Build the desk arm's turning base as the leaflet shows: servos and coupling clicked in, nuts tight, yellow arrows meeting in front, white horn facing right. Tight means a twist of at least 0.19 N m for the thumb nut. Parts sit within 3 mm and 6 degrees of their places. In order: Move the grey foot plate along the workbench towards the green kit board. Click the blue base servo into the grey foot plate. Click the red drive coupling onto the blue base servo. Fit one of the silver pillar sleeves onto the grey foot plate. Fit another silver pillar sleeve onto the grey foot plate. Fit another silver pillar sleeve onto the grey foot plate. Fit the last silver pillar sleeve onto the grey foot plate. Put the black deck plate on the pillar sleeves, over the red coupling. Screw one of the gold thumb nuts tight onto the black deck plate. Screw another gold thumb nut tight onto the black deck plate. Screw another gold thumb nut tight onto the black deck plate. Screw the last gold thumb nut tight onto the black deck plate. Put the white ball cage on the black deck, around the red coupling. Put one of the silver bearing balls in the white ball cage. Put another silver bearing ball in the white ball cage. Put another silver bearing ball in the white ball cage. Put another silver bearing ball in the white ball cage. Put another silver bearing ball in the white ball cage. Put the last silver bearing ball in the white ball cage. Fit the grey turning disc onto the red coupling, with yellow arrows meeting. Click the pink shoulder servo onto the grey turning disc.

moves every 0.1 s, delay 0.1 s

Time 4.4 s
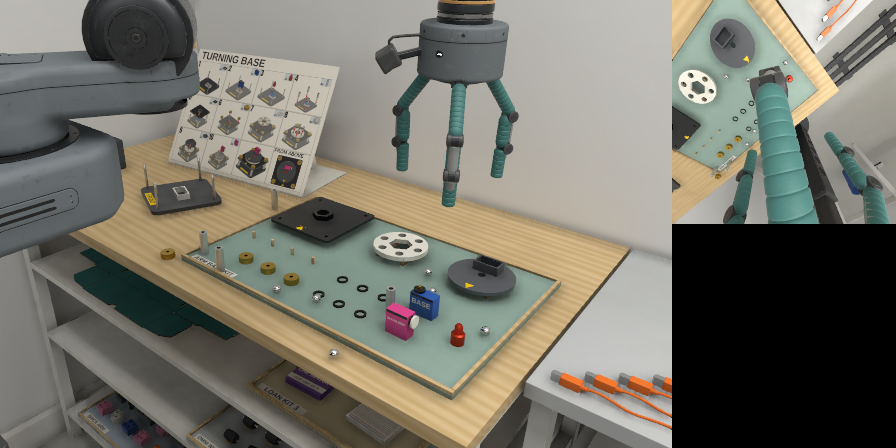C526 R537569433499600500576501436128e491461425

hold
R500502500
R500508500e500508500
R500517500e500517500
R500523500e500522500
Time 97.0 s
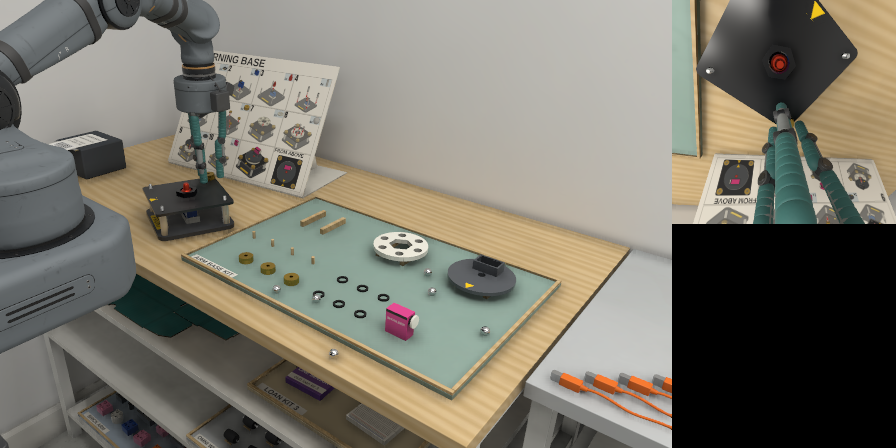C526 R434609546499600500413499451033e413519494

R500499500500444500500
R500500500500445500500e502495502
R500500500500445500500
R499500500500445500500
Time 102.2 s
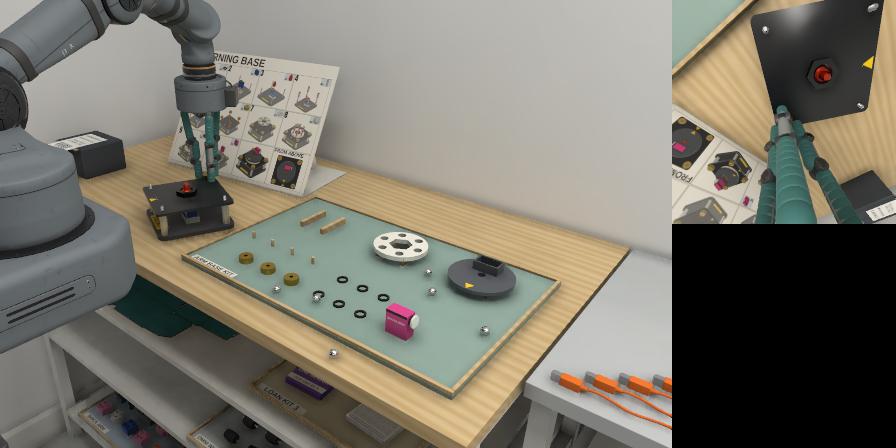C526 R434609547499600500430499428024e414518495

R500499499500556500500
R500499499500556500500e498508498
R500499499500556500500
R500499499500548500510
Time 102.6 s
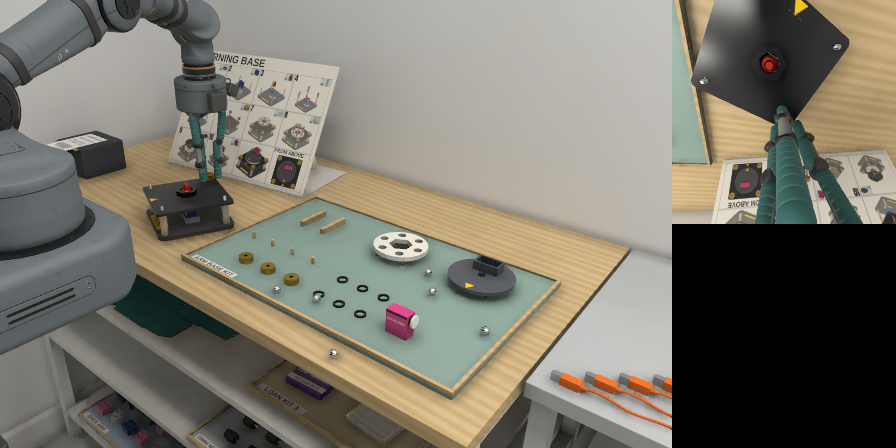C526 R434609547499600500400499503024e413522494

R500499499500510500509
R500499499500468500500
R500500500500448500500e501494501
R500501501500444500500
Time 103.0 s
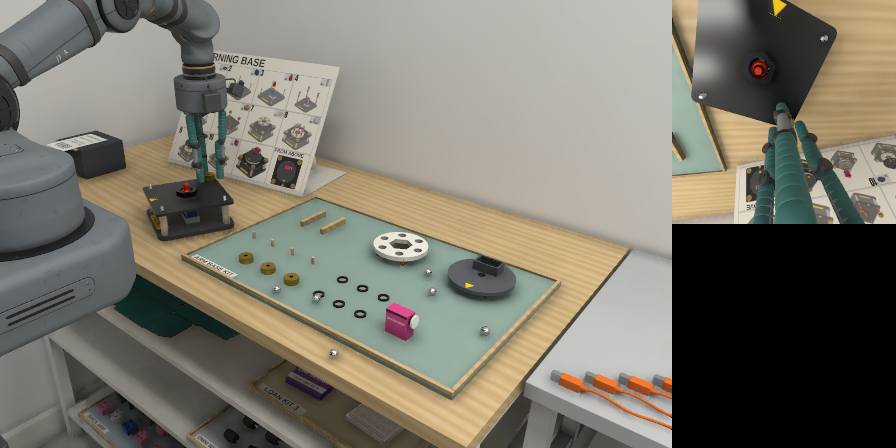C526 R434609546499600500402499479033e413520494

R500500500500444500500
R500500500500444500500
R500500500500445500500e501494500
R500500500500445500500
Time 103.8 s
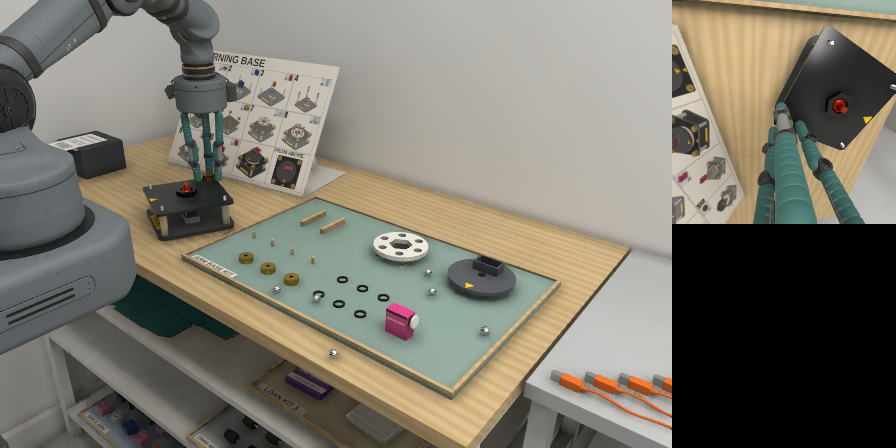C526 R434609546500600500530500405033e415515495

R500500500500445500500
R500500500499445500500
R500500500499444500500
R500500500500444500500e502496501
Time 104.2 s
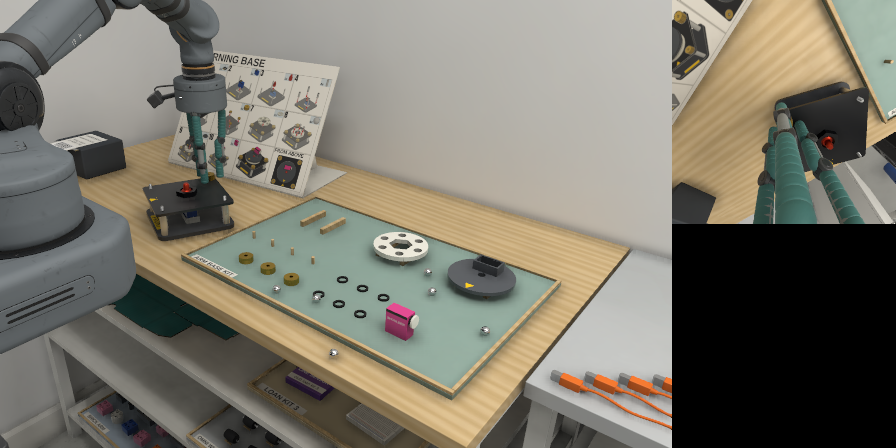C526 R434609546500600500590500457033e416512496

R500500500500445501500
R500500500500445500500
R500500501500445500500
R500499500500445500500
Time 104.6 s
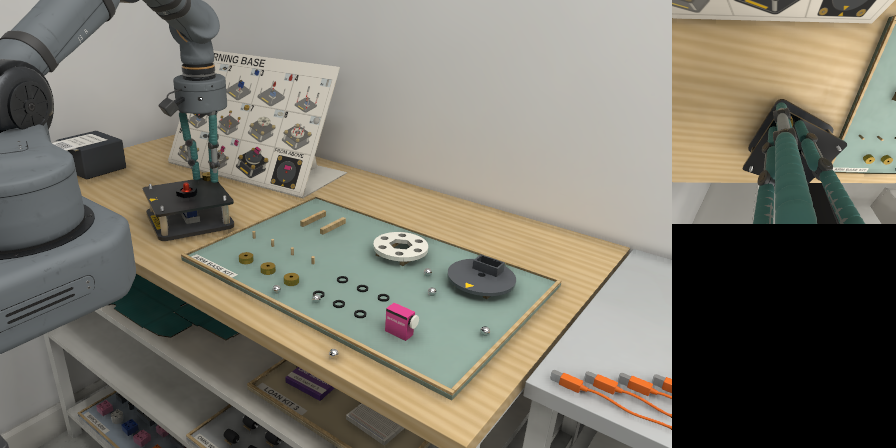C526 R434609546500600500593500537033e417509497

R500499499499444500500e502497501
R500500500499444500500
R499500500500445500500
R500500500500445500500
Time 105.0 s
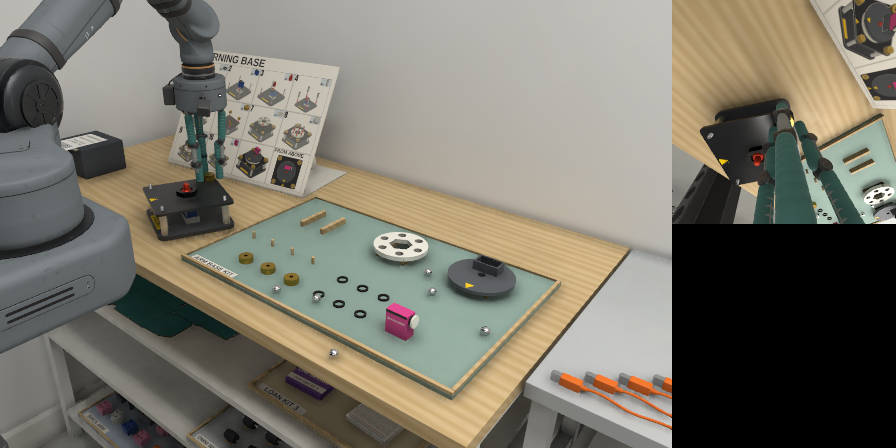C526 R434609546500600500535500594033e418508497

R501500500500445500500
R500500500500445500500
R500500501500445500500
R500500500500448500486e502499501
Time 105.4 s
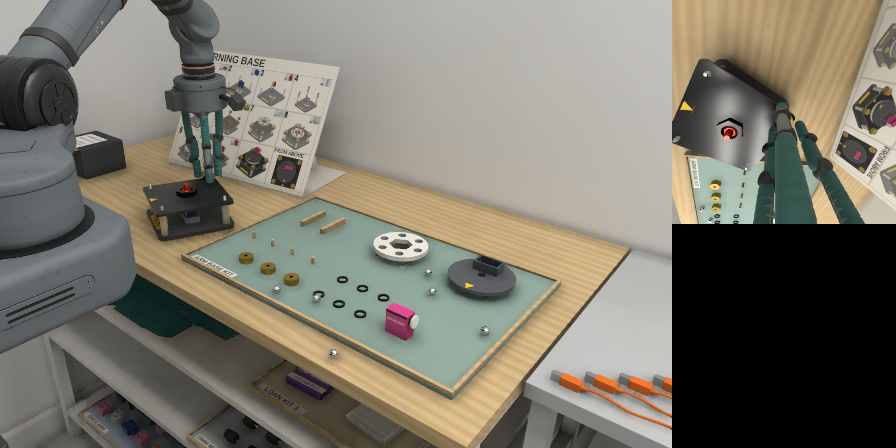C526 R434609546500600500455500589033e420505498

R500500500500465500500
R499500500500485500500
R500500500500496500500
hold
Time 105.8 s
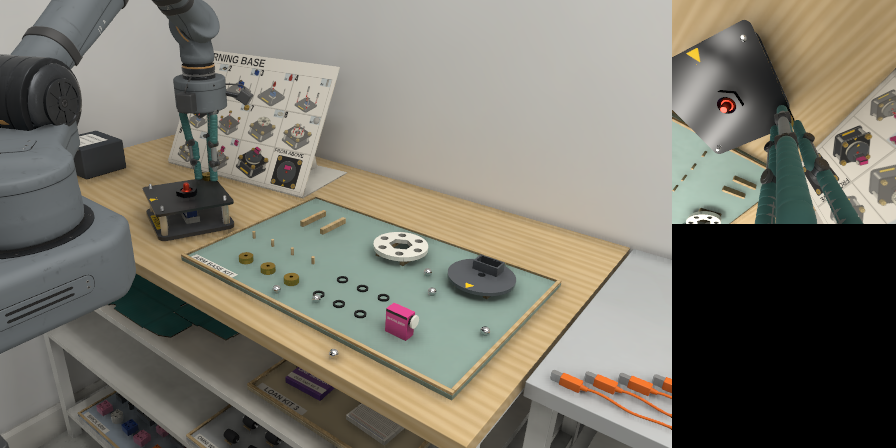C526 R434609546499600500429500570024e420505498

hold
hold
hold
R500500500500523500500
R500500500500546500500
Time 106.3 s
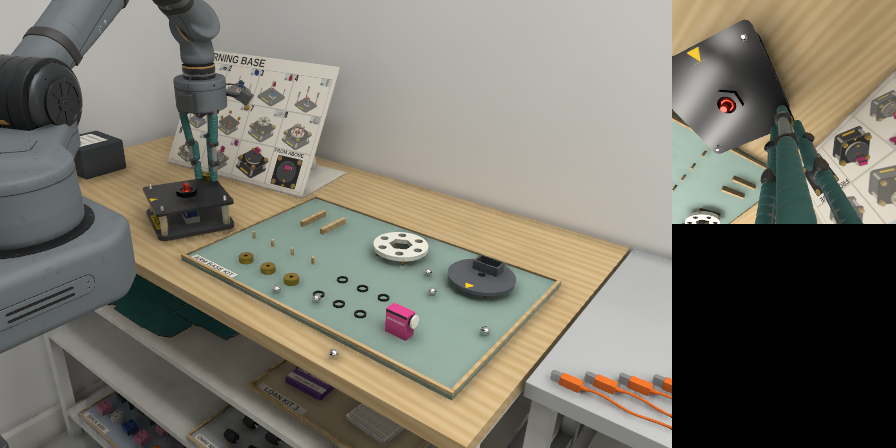C526 R434609546499600500438500579024e420505498

R500500500500555500500
R500500500500556500500
R500500500500556500500
R500500500500556500500e495507498
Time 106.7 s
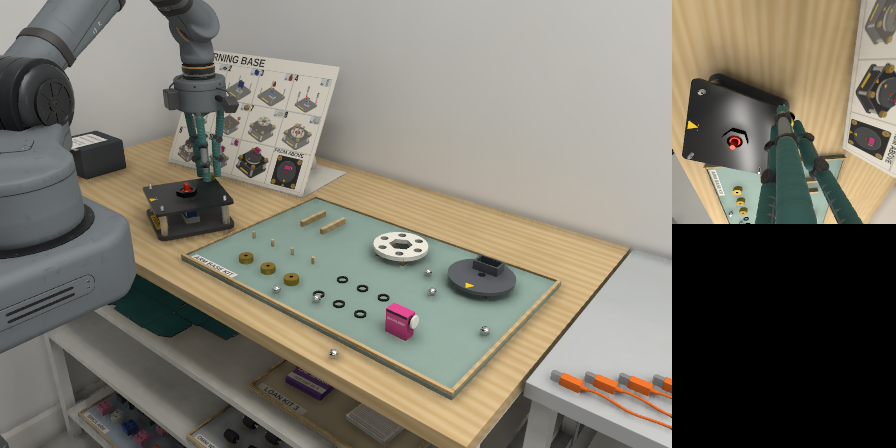C526 R434609546500600500516500599024e419507498

R500500500500556500500
R500500500500556500500
R500500500500556500500
R500500500500556500500
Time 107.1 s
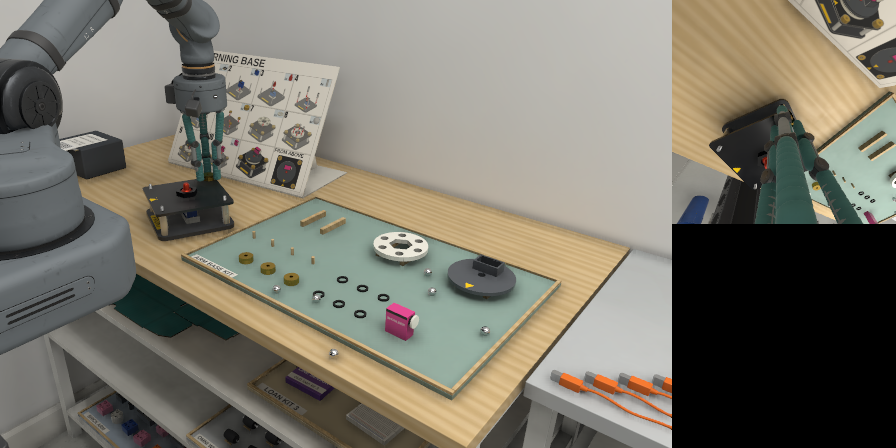C526 R434609546500600499584501554024e417509497

R500500499501556500500
R500500499501556500500e496507498
R500500499500556500500
R500500499500556500500
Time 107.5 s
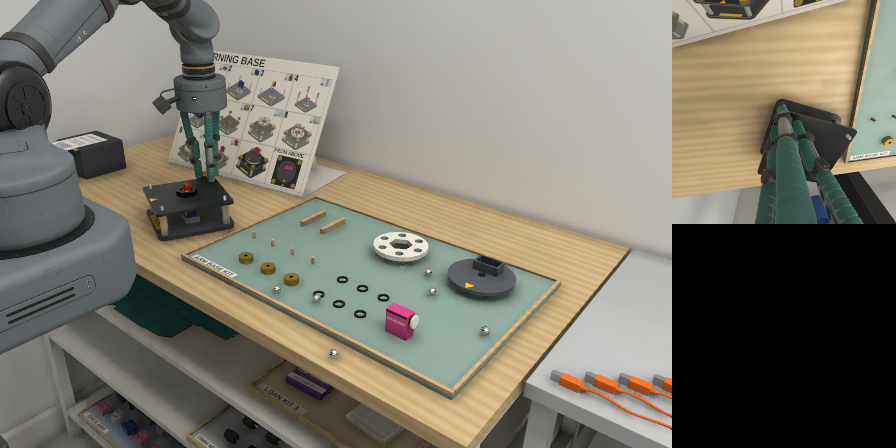C526 R434609546500600500597500474024e416512496

R500500499500556500500
R500501499500556500500
R500501499500556500500e496508496
R500501499500556500500
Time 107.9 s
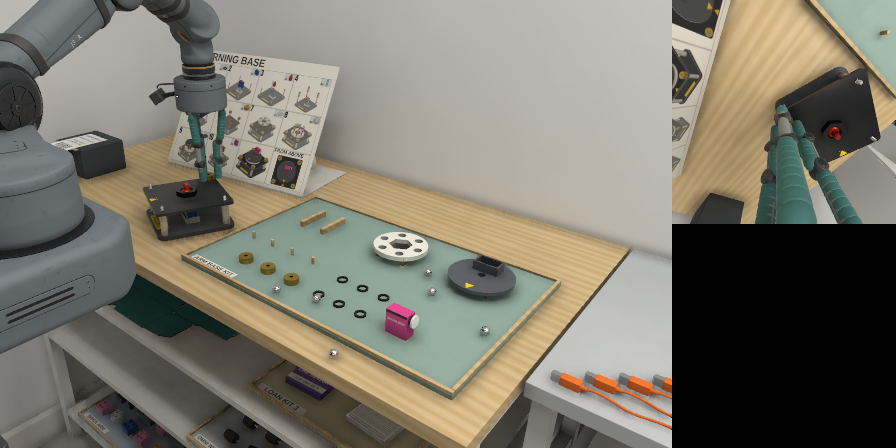C526 R434609546499600500546500411024e415514496

R500501499500556500500
R500501499500556500500
R500501499500556500500
R500501499500555500500e497507496
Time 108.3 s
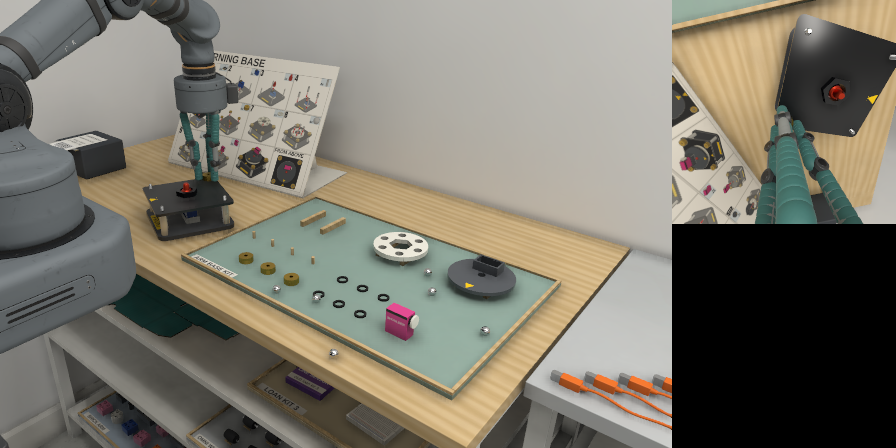C526 R434609546499600500465499406024e414517495

R500501499500556500500
R500501499500556500500
R500501499500556500500
R500501499500556500500e497511497
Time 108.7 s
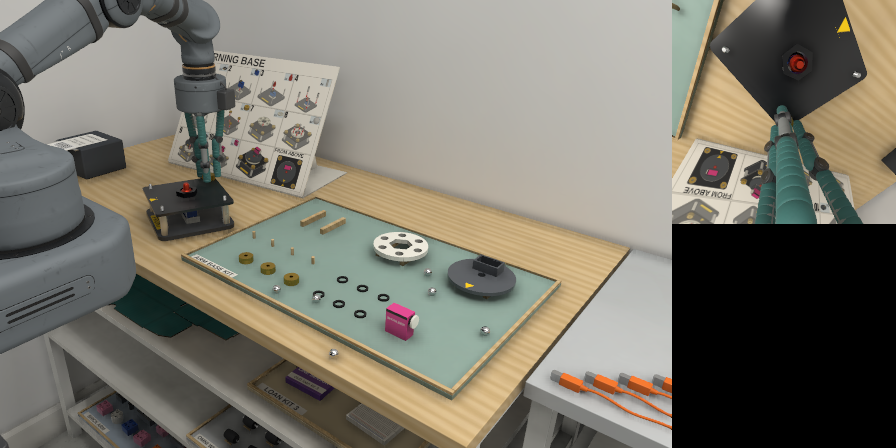C526 R434609547499600500407499463024e413520494

R500501499500556500500
R500501499500549500510
R500501499500511500509
R500501499500470500500
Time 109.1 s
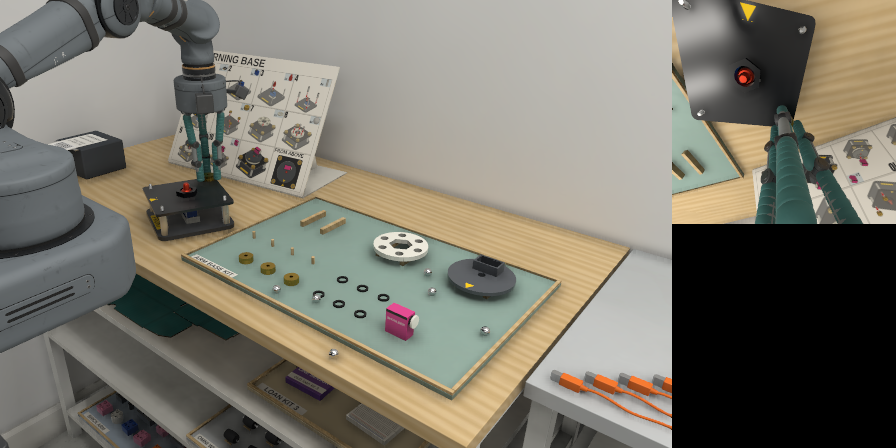C526 R434609546499600500402499519028e413523493

R500500500500450500500
R500500501500446500500
R500500501500447500500
R500500500500447500500
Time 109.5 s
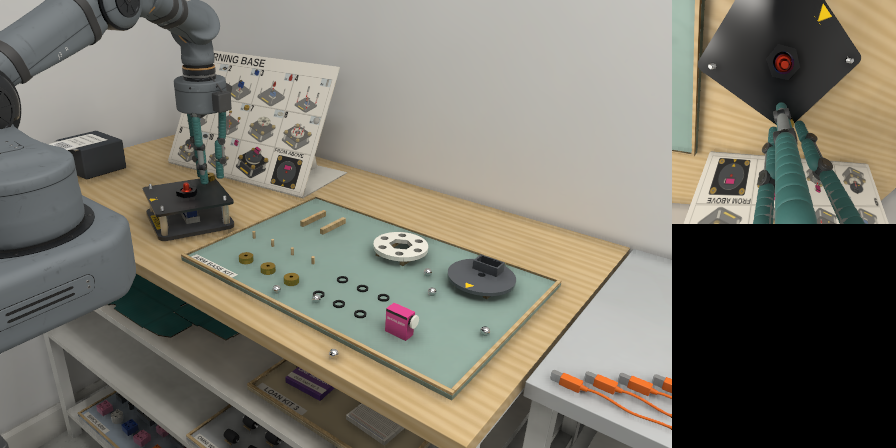C526 R434610546499600500416499446033e413519494

R500500500500447500500e501496501
R500500500500447500500
R500501500500447500500
R500501500500447500500
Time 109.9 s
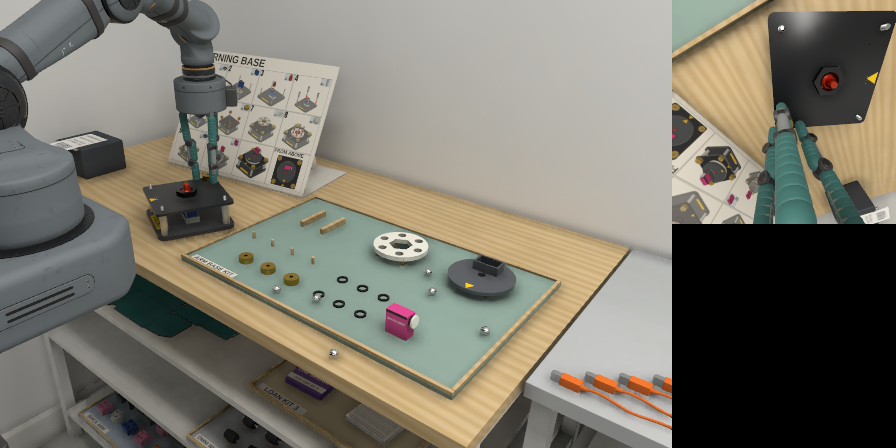C526 R434610546499600500479500402033e414517495

R500500500500447500500
R500500500500448500500e502497502
R500501500500448500500
R500501500500447500500
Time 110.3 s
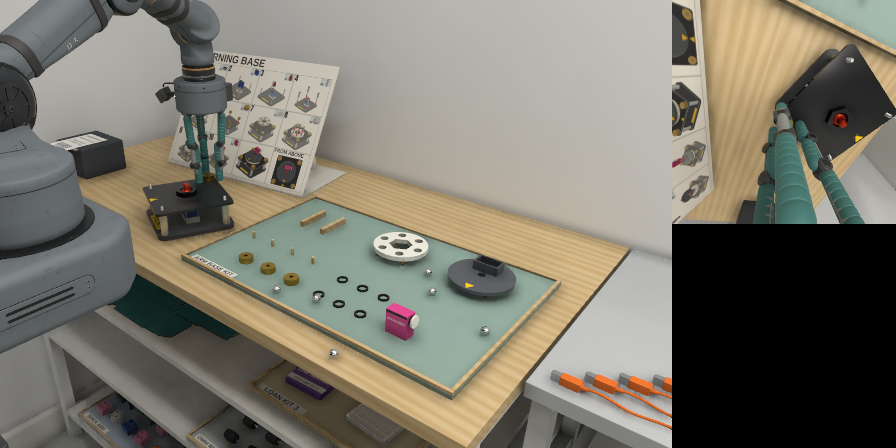C526 R433610546499600500554501416033e415514496

R502501500500447500500
R502501500500447500500
R502501500500447500500
R500501500500447500500e502498502
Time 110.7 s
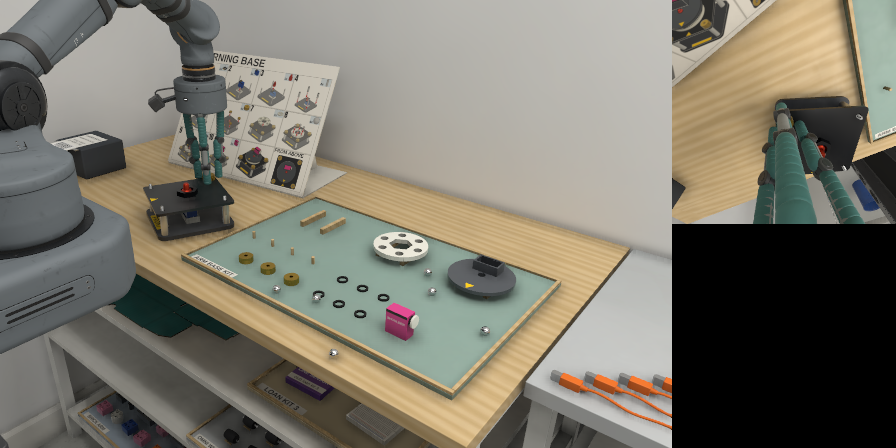C526 R434610546499600500598501480033e416511497

R500501500500447500500
R501501501500447500500
R501502501500447500500
R501502501500447500500
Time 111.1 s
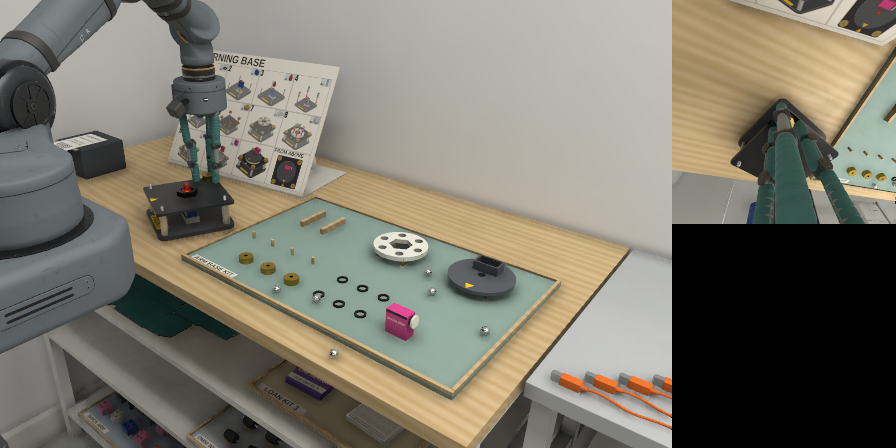C526 R433610546499600499583501555033e418510497

R501502501501447500500
R501502501500451500486e502498500
R502502499500467500500
R502502499500485500500
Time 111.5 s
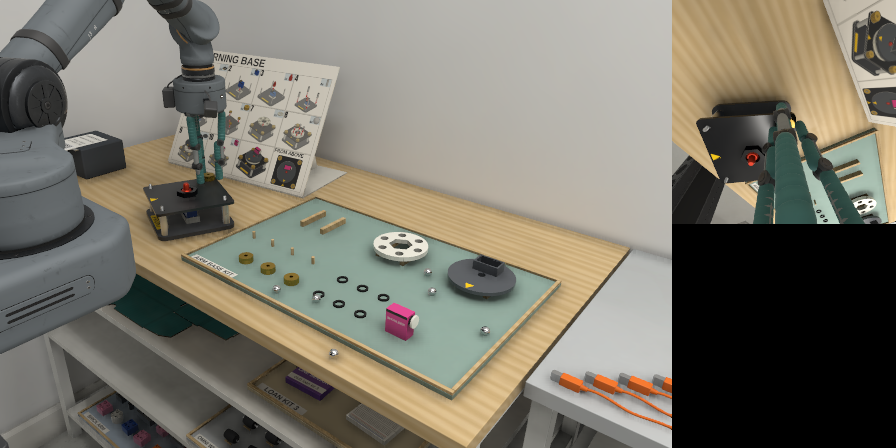C526 R433610546499600500531501595033e418508498

hold
R502502500500499499500
hold
hold
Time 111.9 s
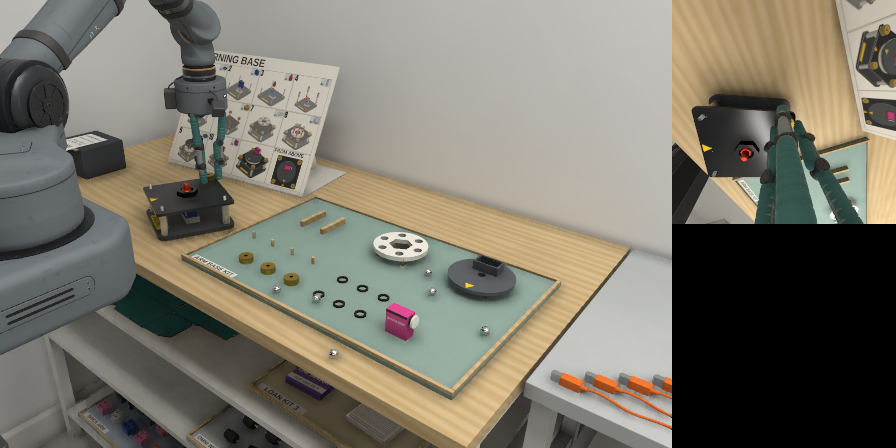C526 R434610546499600499527501596025e419508498

hold
hold
R500501500501523500500
R500501500500545500500
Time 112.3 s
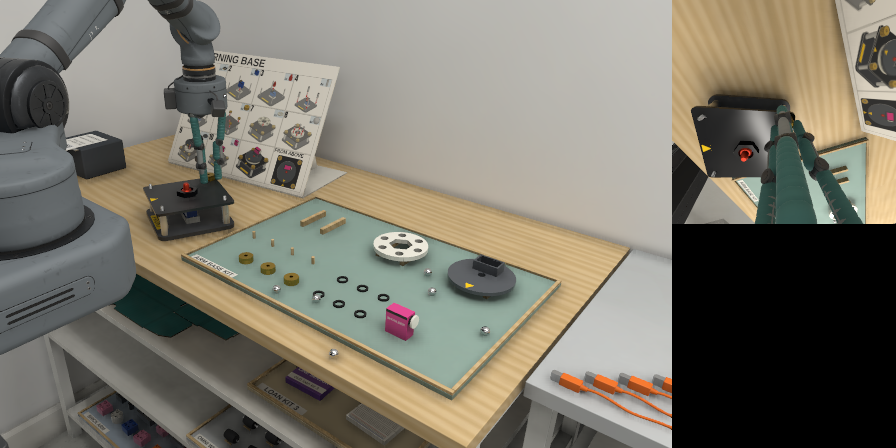C526 R434610546499600500538501592024e419508498

R500501500500553500500
R500501500500554500500
R500501500500555500500e495507497
R500501500500554500500
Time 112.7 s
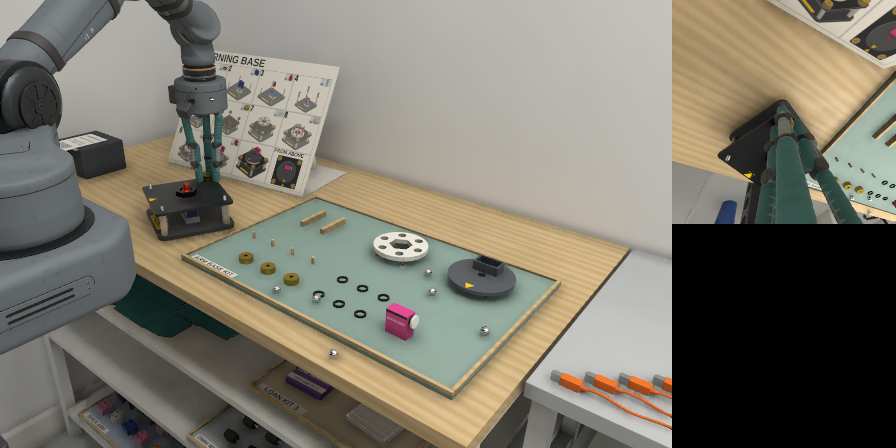C526 R434610546499600499593501538024e417510497

R500501499500554500500
R500501499500553500500
R500502499500553500500
R500502499500553500500
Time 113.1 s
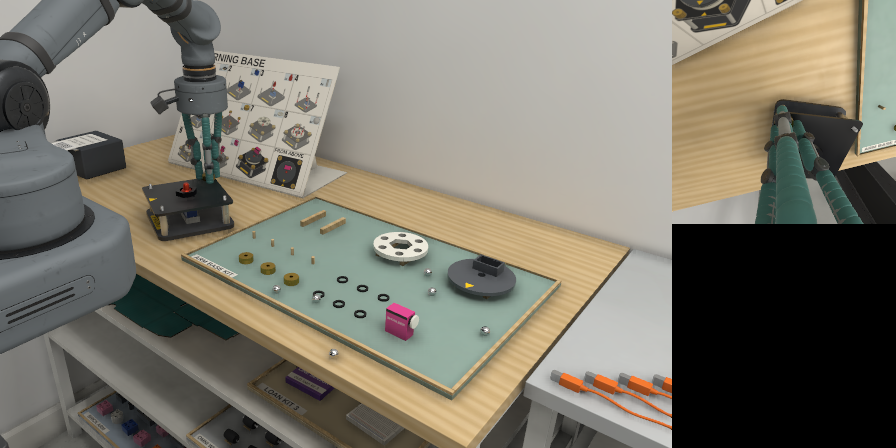C526 R434610546499600500592501461024e416512497

R500502499500554500500e496509497
R500502499500553500500
R500502499500553500500
R500502499500553500500
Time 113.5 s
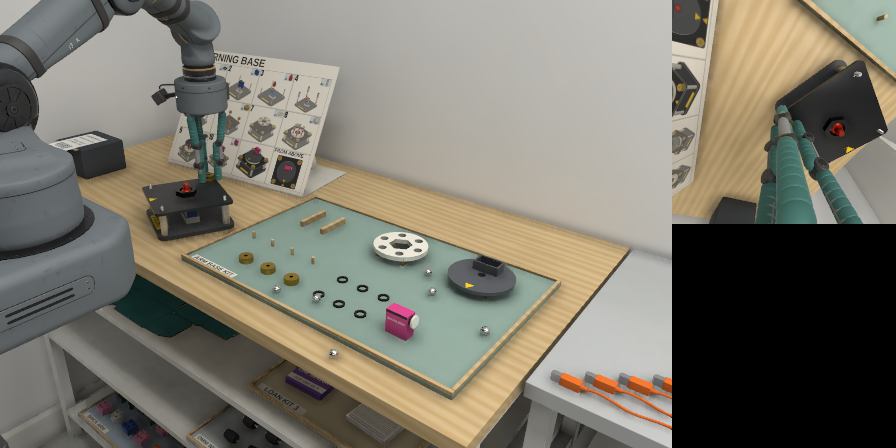C526 R434610546499600500536500407024e415515496

R500502499500554500500
R500502499500554500500
R500502499500555500500e497510498
R500502499500556500500
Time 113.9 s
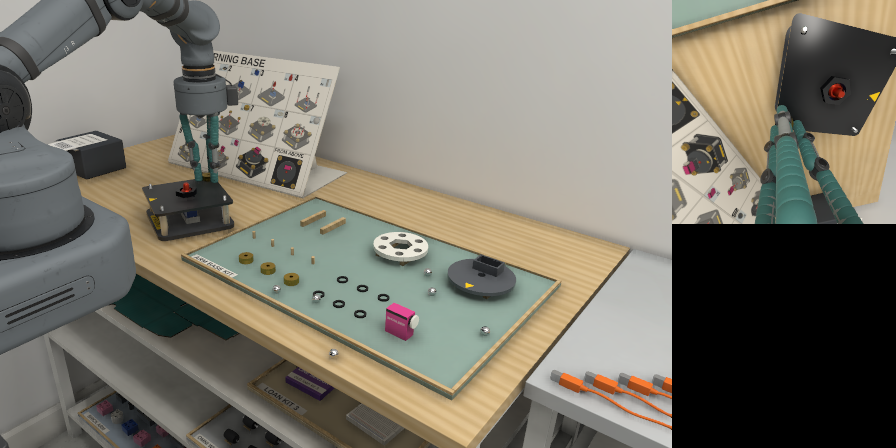C526 R434610546499600500461500408025e414518495

R500502499500556500500
R500502499500552500490
R500502499500538500500
R500502499499527500500
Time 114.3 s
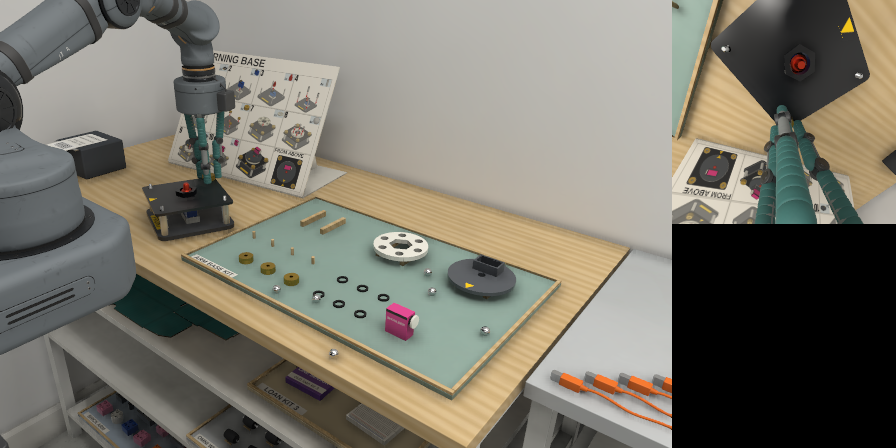C526 R434610546499600500411500455025e413520494

R499502499499527500500
R499502499500531500500
R500502499500522500500
hold
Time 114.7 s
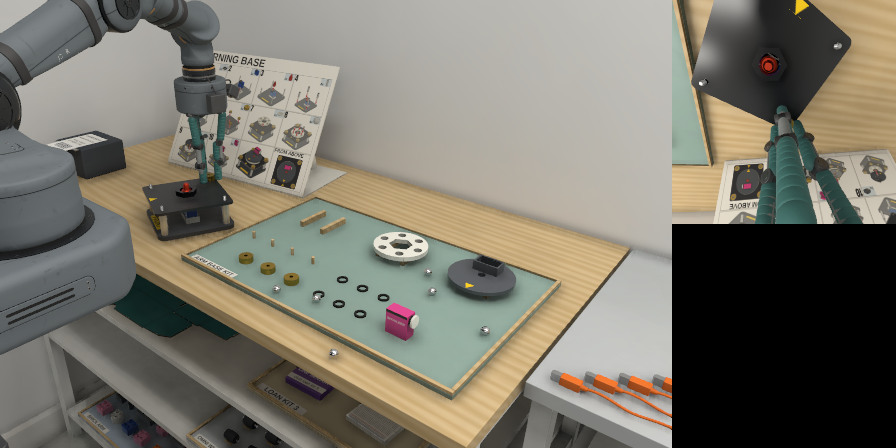C526 R434610546499600500401499490024e413521494

R500502499500502500500
hold
R500502499500504500500
R500502499500521500500e498506497
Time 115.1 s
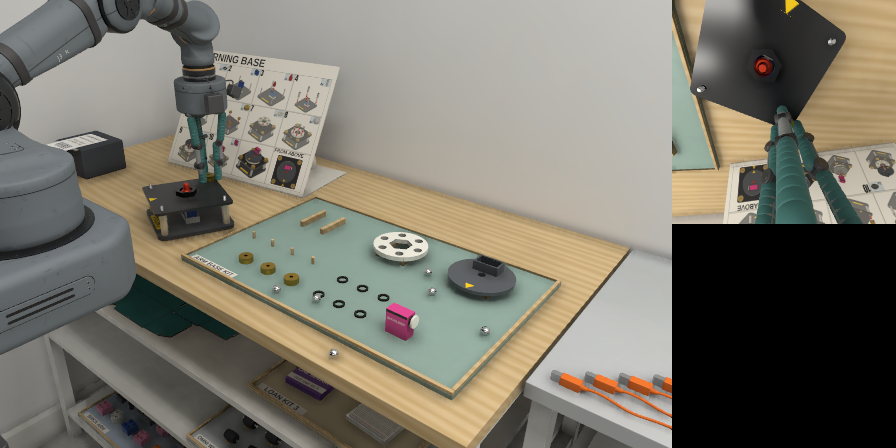C526 R434610546499600500400499493023e413521494

R500502499500537500500
R500502499500530500500
hold
hold
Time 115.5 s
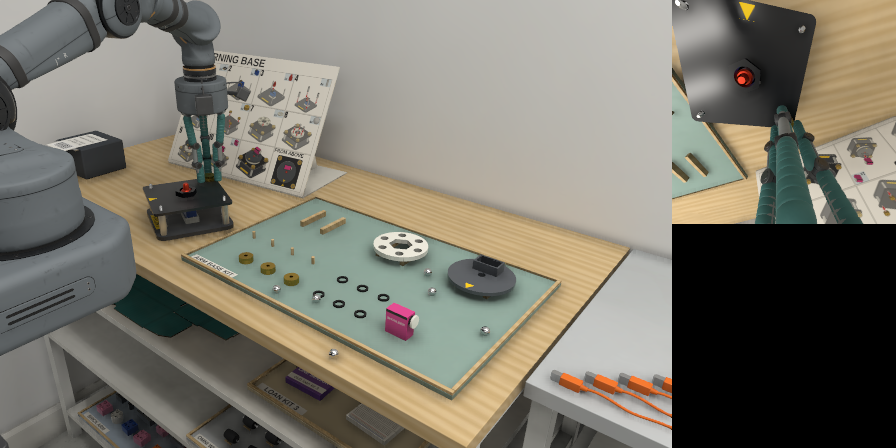C526 R434610546499600500404499528024e413523494

hold
R499502500500501500510
R499502500500500500509
hold
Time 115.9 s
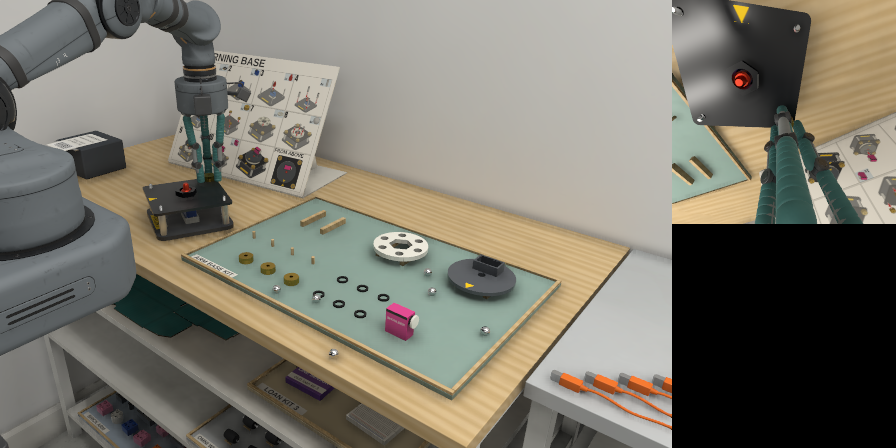C526 R434610546499600500405499530029e413523494

hold
hold
R499502500
hold
